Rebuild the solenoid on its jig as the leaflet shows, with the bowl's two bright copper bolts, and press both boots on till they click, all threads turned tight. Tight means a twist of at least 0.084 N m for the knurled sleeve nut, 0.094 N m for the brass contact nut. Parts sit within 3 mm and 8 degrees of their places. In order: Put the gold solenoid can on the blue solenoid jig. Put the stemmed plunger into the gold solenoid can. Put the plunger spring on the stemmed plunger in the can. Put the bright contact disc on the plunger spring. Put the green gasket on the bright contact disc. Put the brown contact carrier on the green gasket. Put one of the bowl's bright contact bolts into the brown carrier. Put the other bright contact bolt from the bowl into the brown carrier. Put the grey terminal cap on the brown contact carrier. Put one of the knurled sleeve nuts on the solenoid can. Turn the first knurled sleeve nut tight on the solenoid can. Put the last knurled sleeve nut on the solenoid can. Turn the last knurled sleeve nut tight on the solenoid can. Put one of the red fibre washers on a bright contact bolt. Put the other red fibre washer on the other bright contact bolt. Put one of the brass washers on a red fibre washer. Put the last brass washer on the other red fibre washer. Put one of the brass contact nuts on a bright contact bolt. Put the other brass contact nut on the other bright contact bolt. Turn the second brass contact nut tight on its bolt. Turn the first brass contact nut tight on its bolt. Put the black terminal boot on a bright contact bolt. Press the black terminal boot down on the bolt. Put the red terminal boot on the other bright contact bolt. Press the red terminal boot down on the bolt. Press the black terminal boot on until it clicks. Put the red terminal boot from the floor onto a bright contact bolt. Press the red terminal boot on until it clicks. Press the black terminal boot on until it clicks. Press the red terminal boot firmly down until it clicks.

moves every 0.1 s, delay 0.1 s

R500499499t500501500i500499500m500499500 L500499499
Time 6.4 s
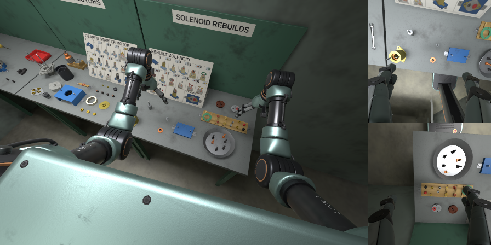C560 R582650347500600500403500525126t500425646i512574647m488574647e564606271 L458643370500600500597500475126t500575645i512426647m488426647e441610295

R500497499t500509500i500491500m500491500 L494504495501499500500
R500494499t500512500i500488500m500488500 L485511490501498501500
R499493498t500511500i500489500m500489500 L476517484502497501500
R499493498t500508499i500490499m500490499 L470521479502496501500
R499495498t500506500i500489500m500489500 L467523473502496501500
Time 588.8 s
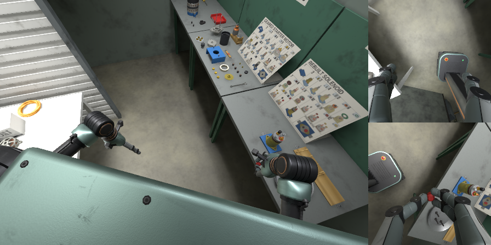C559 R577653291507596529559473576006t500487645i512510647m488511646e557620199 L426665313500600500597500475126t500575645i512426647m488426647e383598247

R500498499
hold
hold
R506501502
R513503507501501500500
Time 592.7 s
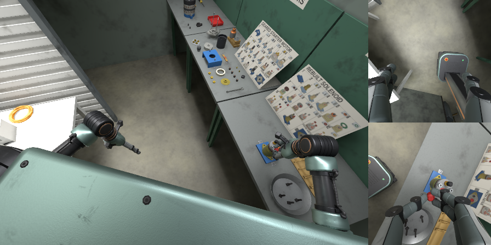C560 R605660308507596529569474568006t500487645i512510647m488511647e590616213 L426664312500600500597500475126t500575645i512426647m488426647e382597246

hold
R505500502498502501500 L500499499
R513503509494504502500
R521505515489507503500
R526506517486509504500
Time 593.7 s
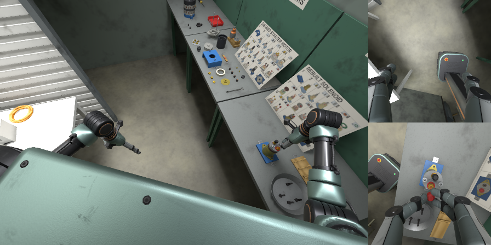C560 R619665317503600501582497558006t500487645i512510647m488511647e592613241 L426664313500600500597500475126t500575645i512426647m488426647e383597246

hold
hold
hold
hold
hold
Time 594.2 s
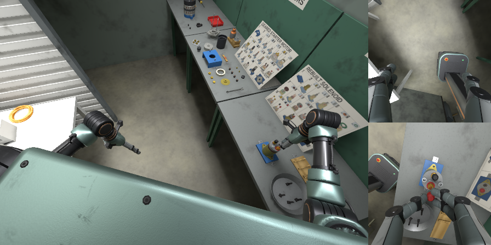C560 R619665317503600501581497558006t500487645i512510647m488511647e592613241 L426664313500600500597500475126t500575645i512426647m488426647e383597246

hold
R501499499
hold
hold
R500499499
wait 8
R500505499
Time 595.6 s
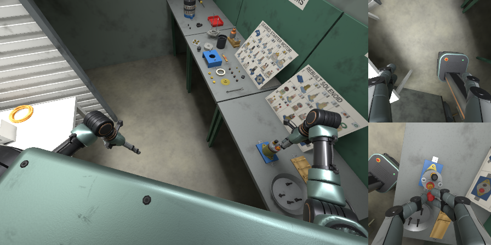C560 R620665318503600501581497558006t500487645i512510647m488511647e592613242 L426664313500600500597500475126t500575645i512426647m488426647e383597246

R500511500499500500500
R500514501
R500513501
R500510500
R500507499
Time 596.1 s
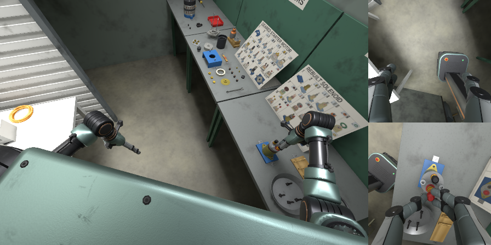C560 R620671318503600500581498558006t500487645i512510647m488511647e591613243 L426664313500600500597500475126t500575645i512426647m488426647e383597246

R500506499
R500505499i500496499m500495498
hold
R500500499
hold
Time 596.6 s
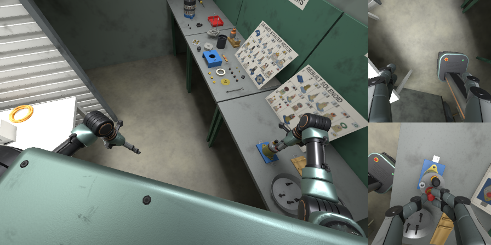C560 R620674318503600500581497558006t500488645i512510647m488511647e590613244 L426664313500600500597500475126t500575645i512426647m488426647e383597246

hold
Rt500503499i500498499m500497499
Rt500499500i500499500m500499500
Rt500498500i500502500m500502500
Rt500497500i500503500m500503500
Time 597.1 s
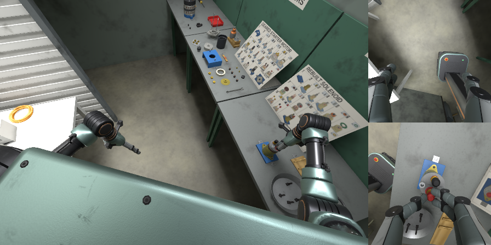C560 R620674318503600500581497558008t500486646i512511647m488511647e590613244 L426664313500600500597500475126t500575645i512426647m488426647e383597246

Rt500497500i500504500m500504500
Rt500496500i500507500m500505500
Rt500498500i500505500m500503500
hold
Ri500500499
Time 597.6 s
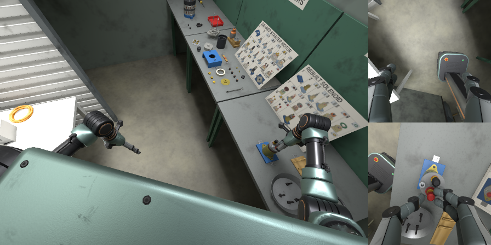C560 R620674318503600500581497558017t500482646i512517647m488516647e590613244 L426664313500600500597500475126t500575645i512426647m488426647e383597246

hold
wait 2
R500494499
R500489499500502500500
R501487499500513501500
R501488500500523502500
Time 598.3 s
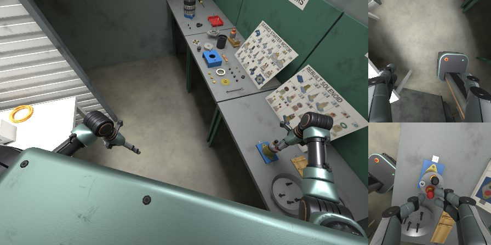C560 R620671318503600500586498551017t500482646i512517646m488517647e591613244 L426664313500600500597500475126t500575645i512426647m488426647e383597246

R501490500500522502500
R502494500500517501500
R501497499500509501500
hold
hold
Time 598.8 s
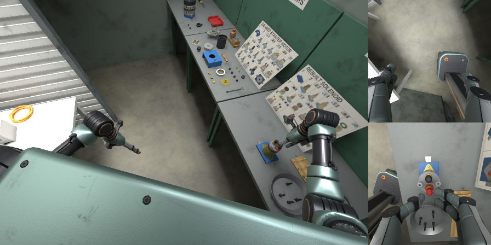C560 R620668319500600500596500527017t500482646i512517646m488517647e592612244 L426664313500600500597500475126t500575645i512426647m488426647e383597246

Rt500499500i500501501m500501500
Rt500487503i500513503m500513503
Rt500458503i500541503m500542503
Rt500436492i500568491m500565493
Rt500433479i500563485m500565484
R500499499t500453477i500549478m500549478
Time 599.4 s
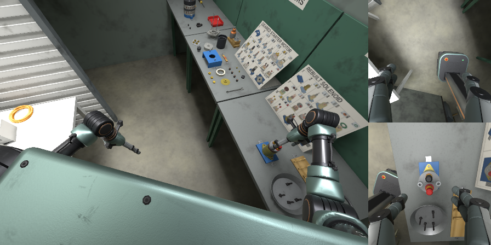C560 R620668319500600500596500528115t500433646i512566648m488565648e592612244 L426664313500600500597500475126t500575645i512426647m488426647e383597246

hold
hold
hold
Rt500494494
Rt500498497m500501499
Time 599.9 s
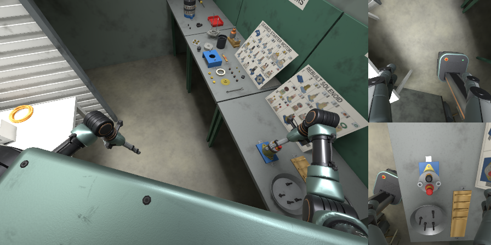C560 R620668319500600500596500528126t500398626i512601629m488602629e592612244 L426664313500600500597500475126t500575645i512426647m488426647e383597246

R500503498501501500500
R500508497
R501517497
R501525497
R501530497
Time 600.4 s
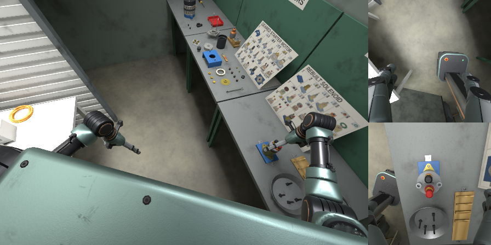C560 R621676318500600500596500527126t500399626i512601629m488602629e591612244 L426664313500600500597500475126t500575645i512426647m488426647e383597247

R500530498
R500527499
R500522499
R500517499
R499514499
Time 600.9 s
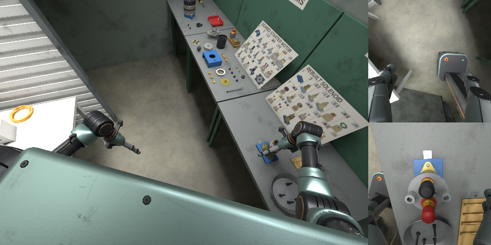C560 R621689317500600500596500527126t500399626i512601629m488602629e589613246 L426664313500600500597500475126t500575645i512426647m488426647e383597246

R500510500
R500507499
R500504499
hold
hold
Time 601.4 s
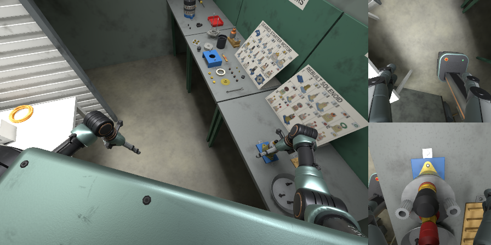C560 R621694318500600501596500527126t500399626i512601629m488602629e588612248 L426664313500600500597500475126t500575645i512426647m488426647e383597246

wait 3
R500503499
R500507499
R500506499
hold
hold
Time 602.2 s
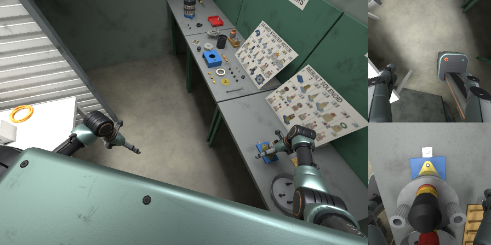C560 R621696317500600500596500527126t500399626i512601629m488602629e588612249 L426664313500600500597500475126t500575645i512426647m488426647e383597246

hold
hold
R500501499
R500502499
R500501500
R500501500
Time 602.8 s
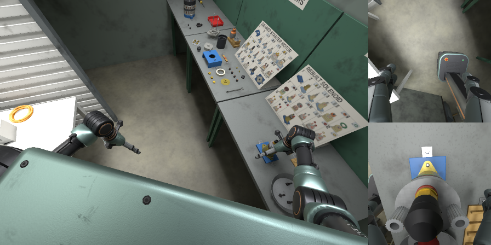C560 R621697318500600501596500527126t500399626i512601629m488602629e588612250 L426664313500600500597500475126t500575645i512426647m488426647e383597246

hold
hold
hold
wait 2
R500501498
R500502498
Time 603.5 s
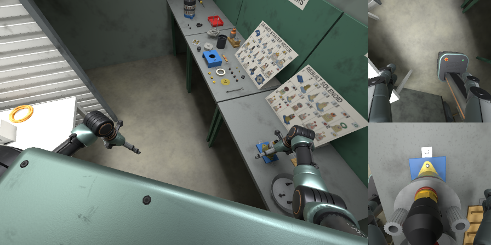C560 R621697318500600501596500527126t500399626i512601629m488602629e588612250 L426664313500600500597500475126t500575645i512426647m488426647e383597246

R500503499
hold
hold
hold
hold
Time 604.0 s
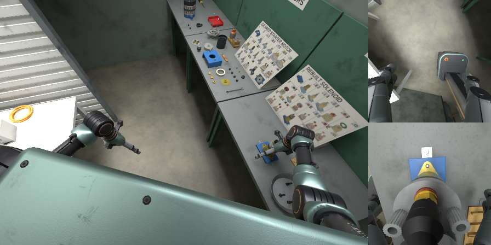C559 R621697318500600501596500527126t500399626i512601629m488602629e588612251 L426664313500600500597500475126t500575645i512426647m488426647e383598247

R500504498
R500505498
R499506498
hold
hold
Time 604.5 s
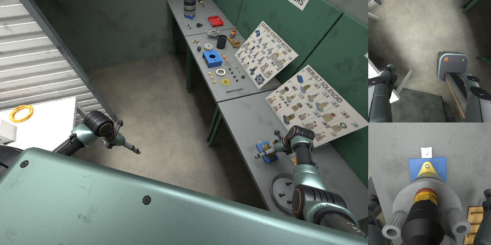C559 R621698319500600501596499527126t500399626i512601629m488602629e588612251 L426664313500600500597500475126t500575645i512426647m488426647e383598247

hold
hold
R500507497
R500509497
hold
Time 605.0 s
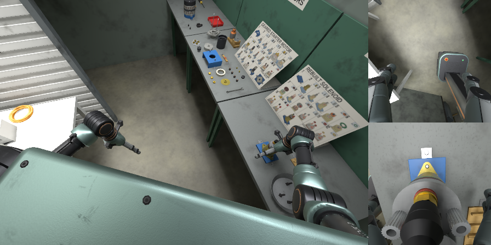C559 R622698319501600502596499527126t500399626i512601629m488602629e589612252 L427664313500600500597500475126t500575645i512426647m488426647e384598247

R499510497
hold
hold
hold
R499510497
R499512497
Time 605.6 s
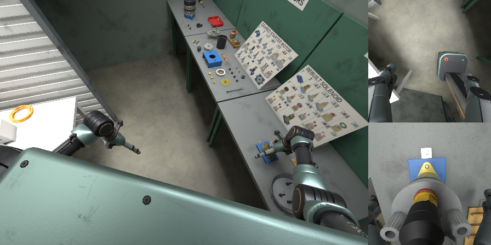C559 R622698319501600502596499527126t500399626i512601629m488602629e589611252 L427664313500600500597500475126t500575645i512426647m488426647e384598247

hold
R499513497
hold
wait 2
R499511496
R499509496
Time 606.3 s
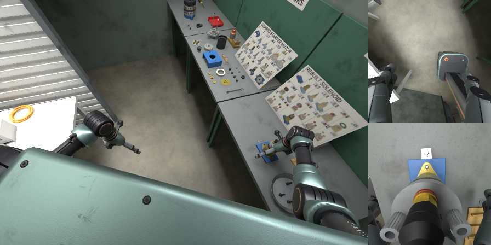C559 R622698319501600503596499527126t500399626i512601629m488602629e589611252 L427664313500600500597500475126t500575645i512426647m488426647e384598248

R499507497
R499505497
R499503497
R500501497
R500500498
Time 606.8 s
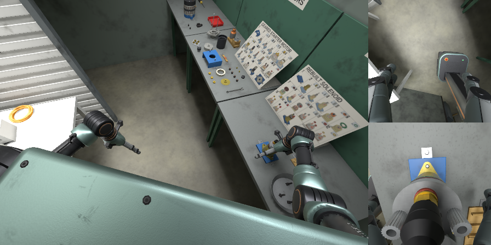C560 R621698318500600501596500527126t500399626i512601629m488602629e588612250 L426664313500600500597500475126t500575645i512426647m488426647e383598247

R500498498
R499497498
R500496498
R500494499
R500492499
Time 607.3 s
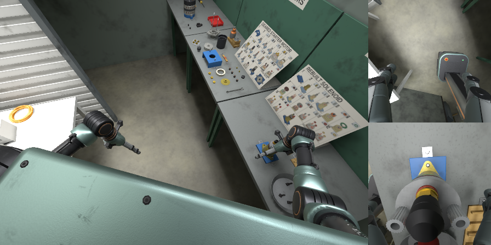C560 R621696317500600500596500527126t500399626i512601629m488602629e588612249 L426664313500600500597500475126t500575645i512426647m488426647e382597246

R500493499
R500494499
hold
hold
hold
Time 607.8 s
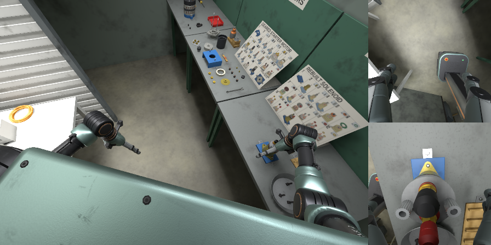C560 R621694318500600501596500527126t500399626i512601629m488602629e588612248 L426664313500600500597500475126t500575645i512426647m488426647e382597246

R500499499
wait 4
R499499504
R497499510
R495499516
R495499517
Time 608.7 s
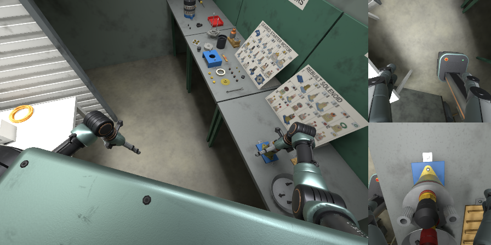C560 R620694322500600500596500527126t500399626i512601629m488602629e587611253 L426664313500600500597500475126t500575645i512426647m488426647e382597247

R496499514
R497499509
R498499504
hold
hold
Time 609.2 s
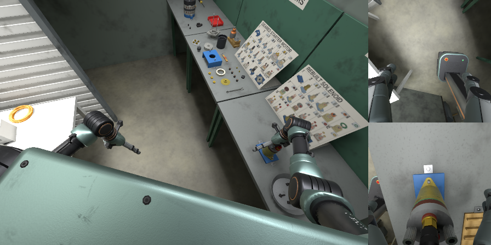C560 R618694326500600500596500527126t500399626i512601629m488602629e586609258 L426664313500600500597500475126t500575645i512426647m488426647e382597246

hold
hold
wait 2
R500502499
R500505499
R500506499
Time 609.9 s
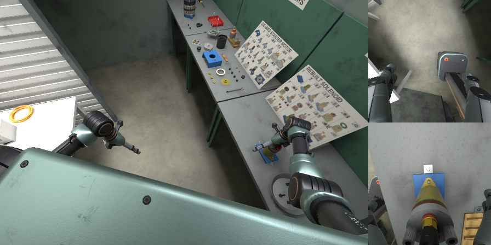C560 R618695326500600500596500527126t500399626i512601629m488602629e586608259 L426664313500600500597500475126t500575645i512426647m488426647e383597246

R500506499
R500505499
R500504499
R500504499
R500505498
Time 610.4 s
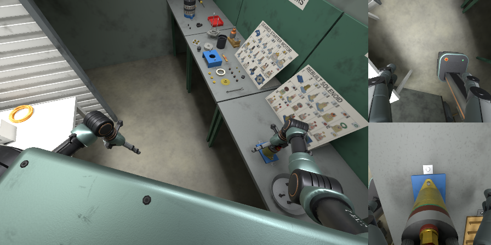C560 R618697327500600501596500527126t500399626i512601629m488602629e586607261 L426664313500600500597500475126t500575645i512426647m488426647e383597246

R500507498
R500508498
R499510497
R499512497
R500512497
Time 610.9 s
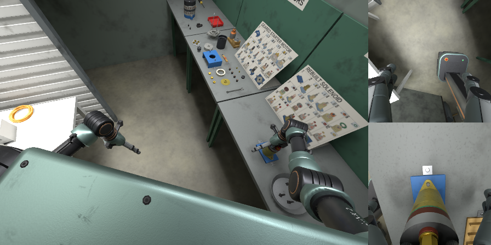C559 R619698328501600502596499527126t500399626i512601629m488602629e587606263 L427664313500600500597500475126t500575645i512426647m488426647e384598247

R499513497
R499514496
hold
hold
R499511496
R499509496
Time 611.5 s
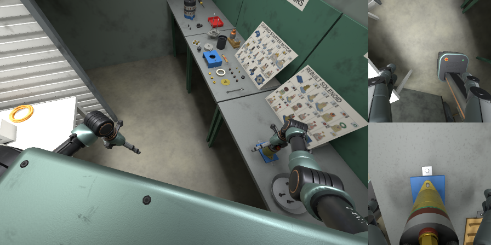C559 R620698329501600503596498527126t500399626i512601629m488602629e588606264 L427664313500600501597500475126t500575645i512426647m488426647e384598248

R499507496
R499505496
R499503497
R500501497
R500499497
